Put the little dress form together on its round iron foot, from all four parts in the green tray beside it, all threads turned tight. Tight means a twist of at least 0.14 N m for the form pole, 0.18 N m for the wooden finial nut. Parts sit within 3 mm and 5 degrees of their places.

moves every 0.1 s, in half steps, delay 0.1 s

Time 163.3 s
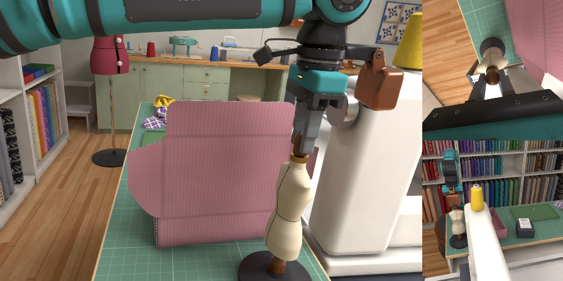C522 R542550371500600500494500600029

R498498500500632500500
R498498500500632500500
R498498500500632500500
R498498500500632500500
R498498500500632500500
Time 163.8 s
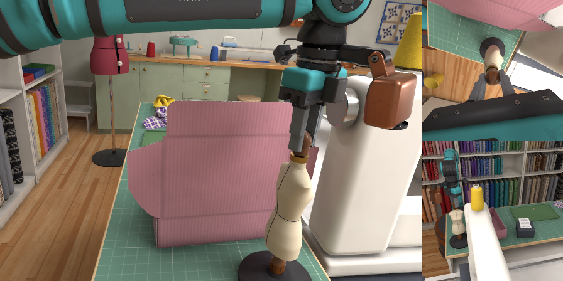C522 R542550371500600500581500559029

R498498500500632500500
R498498500500632500500
R498498500500632500500
R498498500500632500500
R498498500500630500500
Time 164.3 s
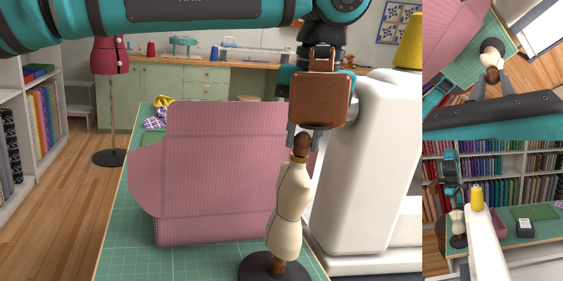C522 R542550371500600500593500462029

R498498500500626500500
R498498500500590500500
R498498500500548500500
hold
hold
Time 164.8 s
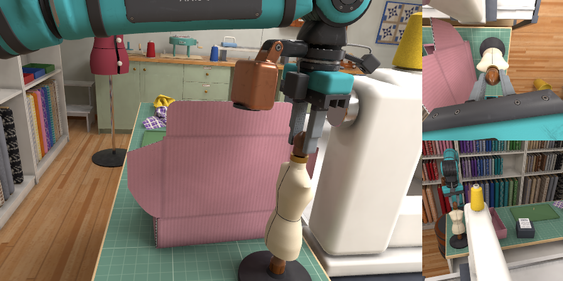C522 R542550371500600500537500407029

hold
R498498500500498500511
hold
hold
hold
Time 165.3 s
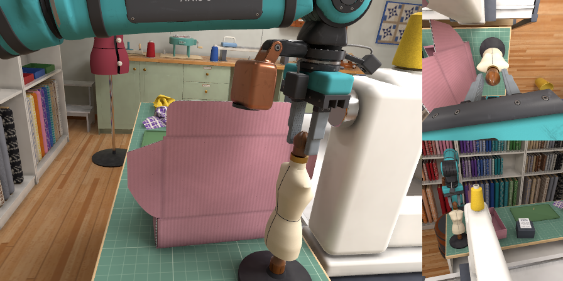C522 R542550371500600499537500407040

R498498498500496500500
R498498498500460500500
R498498498500416500500
R498496500500382500500
R498496500500372500500
R498498500500368500500
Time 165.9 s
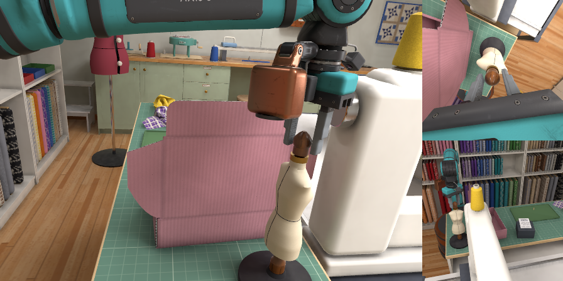C522 R542550371500600500578500437040

R496498500500368500500
R496498500500368500500
R496496500500370498500
R498498500500368498500
R498498500500368498500
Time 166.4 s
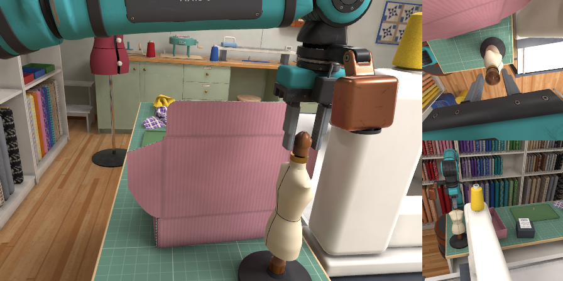C522 R542550371500600500595500533040

R498498500500368500500
R498498500500370500500
R498498498500370500500
R498498498500368500500
R498496498502382500500
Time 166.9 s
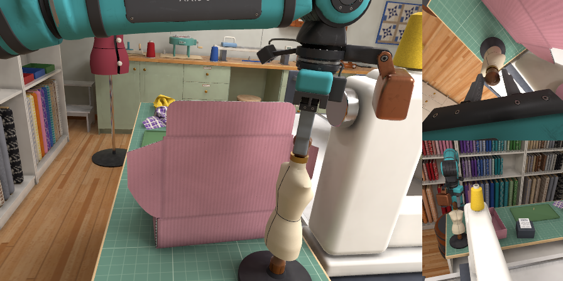C522 R542550371500600499522501598040

R498498500502422500500
R498498500502464500487
R498498500
hold
hold
R498498500500514500500
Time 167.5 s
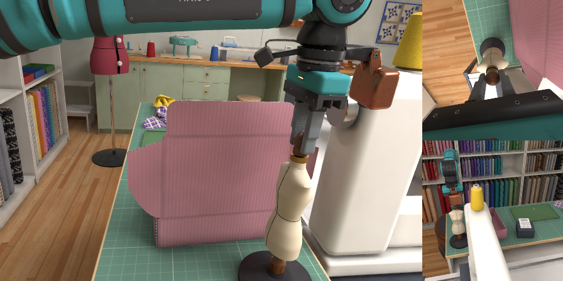C522 R542550371500600500477500597029

R498498500500556500500
R498498500500596500500
R498498500500622500500
R498498500500630500500
R498498500500632500500
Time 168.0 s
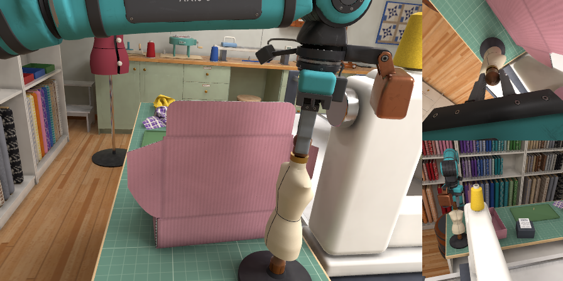C522 R542550371500600500534500594029

R498498500500632500500
R498498500500632500500
R498498500500632500500
R498498500500632500500
R498498500500632500500
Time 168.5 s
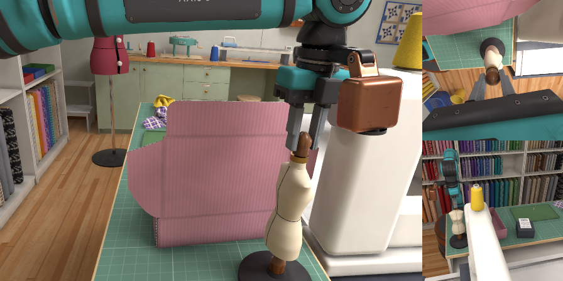C522 R542550371500600500598500520029

R498498498500632500500
R498498498500632500500
R498498500500632500500
R498498500500632500500
R498498500500606500500
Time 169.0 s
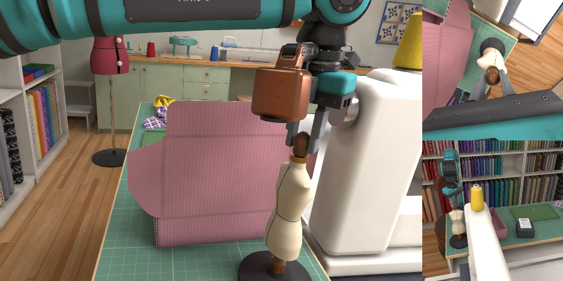C522 R542550371500600500569500427029

R498498498500564500500
hold
hold
hold
hold
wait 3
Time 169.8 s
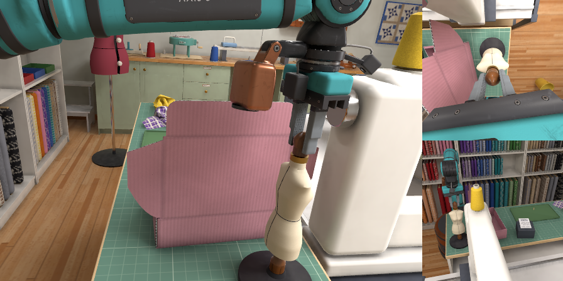C522 R542550371500600500536500407029

hold
R498498498500500500511
hold
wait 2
R498498500500476500500
R498498500500432500500
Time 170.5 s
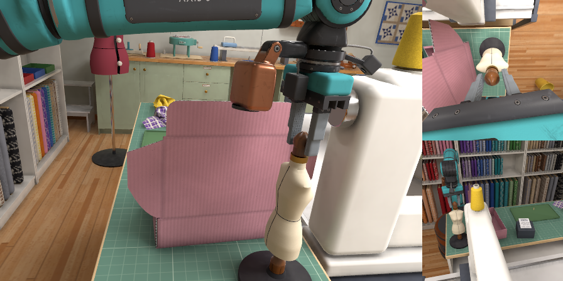C522 R542550371500600500536500407040

R498498500500394500500
R498496500500374500500
R496496500500368500500
R496498500500368500500
R498498500500368500500
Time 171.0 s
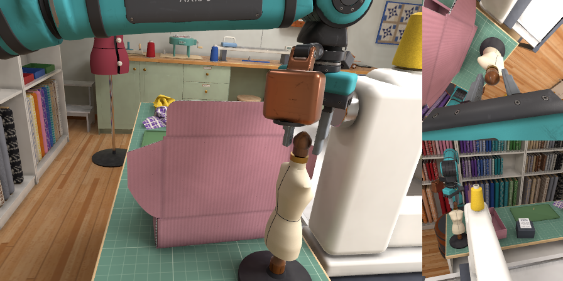C522 R542550371500600500590500455040

R498498500500368498500
R498498500500368498500
R496496500500368498500
R498496498500370500500
R498498498500370500500
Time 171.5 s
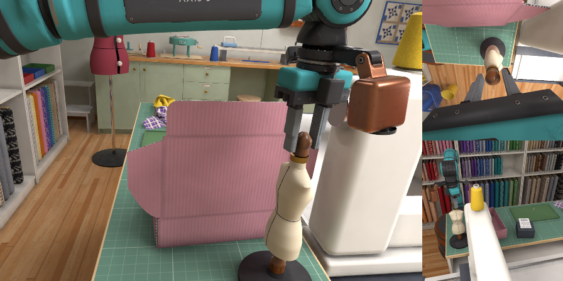C522 R542550371500600500585500553040

R498498498500370500500
R498498500500368498500
R498498500500370498500
R498498500500404500500
R498498500500450500487
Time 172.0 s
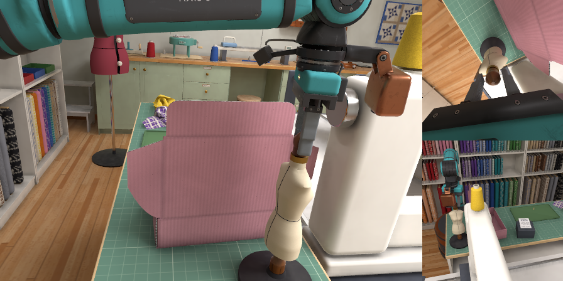C522 R542550371500600500500500600040

R498498500502484500500
hold
hold
R498498498500504500500
R498498498500538500500
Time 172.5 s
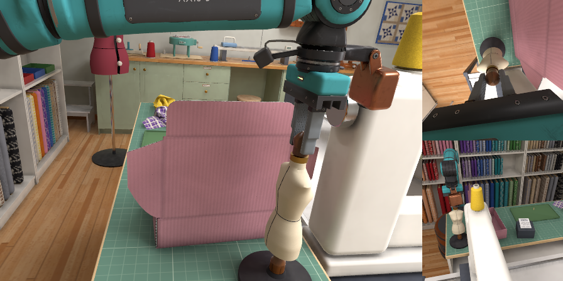C522 R542550371500600500477500597029

R498498498500582500500
R498498498500616500500
R498498498500628500500
R498498498500630500500
R498498498500632500500
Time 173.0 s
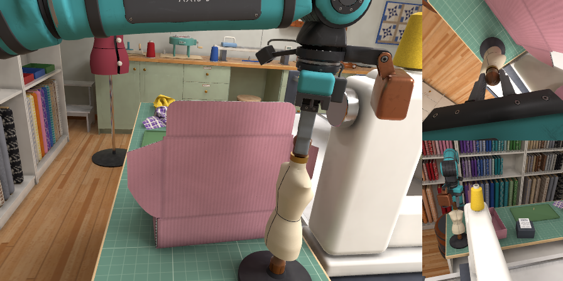C522 R542550371500600500536500593029

R498498498500632500500
R498498498500632500500
R498498498500632500500
R498498498500632500500
R498498498500632500500
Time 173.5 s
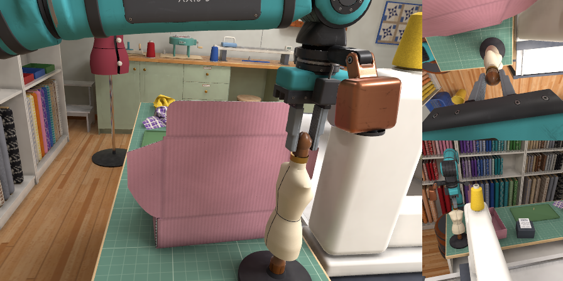C522 R542550371500600500598500518029

R498498498500632502500
R498498498500632502500
R498498498500632502500
R498498498500620500500
R498498498500582500500
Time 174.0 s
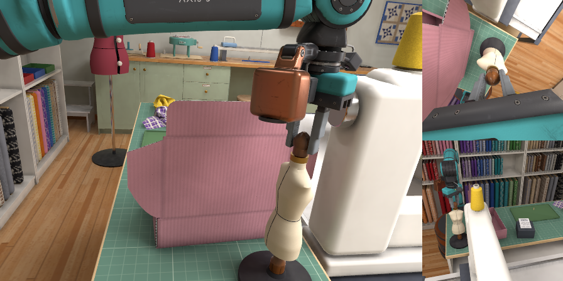C522 R542550371500600500567500426029

hold
hold
hold
hold
R498498498500498500511
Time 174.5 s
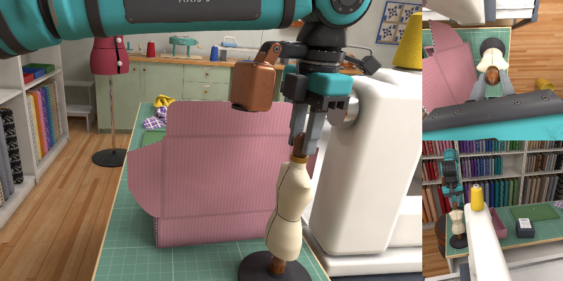C522 R542550371500600500536500407029

hold
hold
hold
R498496500500490500500
R498496500500450500500
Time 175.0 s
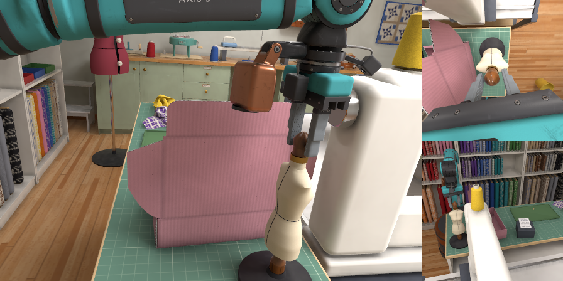C522 R542550371500600500537500407040

R498498500500408500500
R498498500500380500500
R498498500500370500500
R498498500500368500500
R496498500500368498500
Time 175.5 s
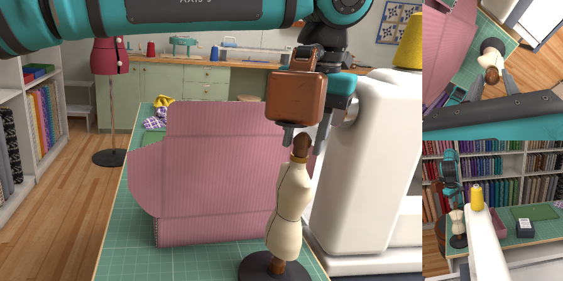C522 R542550371499600500590501457040

R496498500500368498500
R496496500500368498500
R498496500500368498500
R500498500500370498500
R498498500500370498500
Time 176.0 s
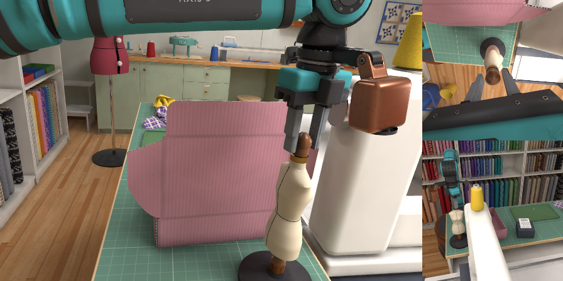C522 R542550371500600500584500555040

R498498500500370500500
R498498500500368500500
R498498498500368500500
R498498498500388498500
R496496498500432498500
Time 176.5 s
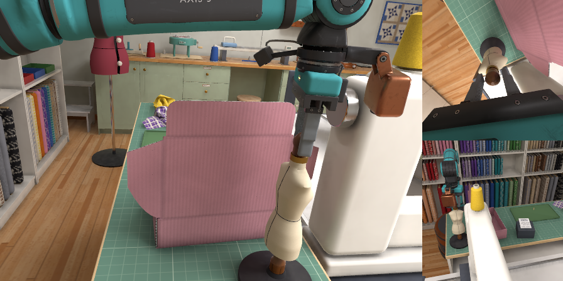C522 R542550371500600500498500600040

R498496500500472500487
R498498500
hold
hold
R498500498500522500500
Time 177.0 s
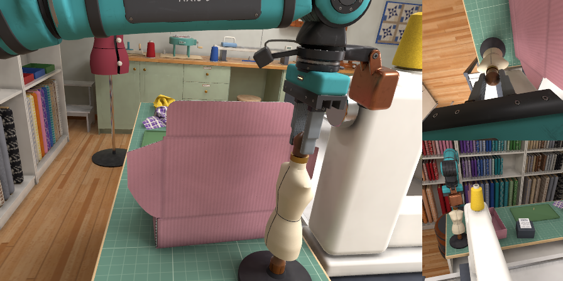C522 R542550371500600500477500597029

R498500498500564500500
R498500498500602500500
R500500498500626500500
R500500498500632498500
R500500498500634498500
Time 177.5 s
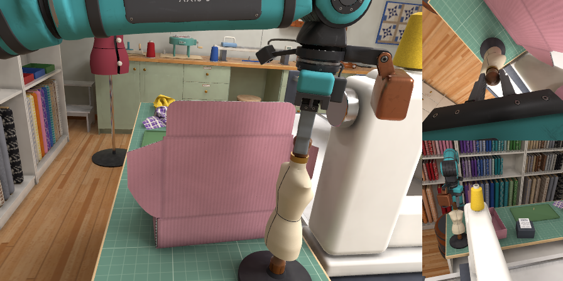C522 R542550371500600500537500593029

R498500498500634500500
R498500498500634500500
R498500498500634500500
R498500498500632500500
R498500498500632500500
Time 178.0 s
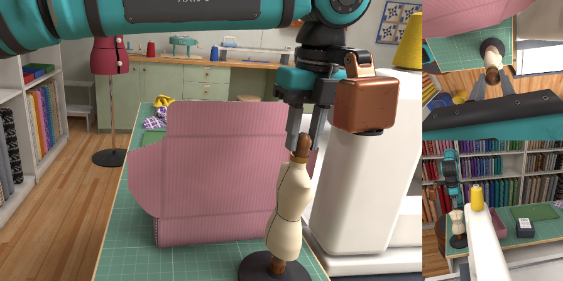C522 R542550371500600500599500517029

R498500496500632502500
R498500496500634502500
R498500496500634502500
R498498498500632500497
R498498498500600500500
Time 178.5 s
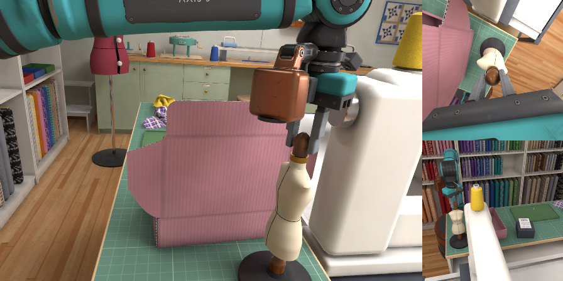C522 R542550371500600500566500425029

R498498498500556500500
hold
hold
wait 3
R496498498500502500511
hold
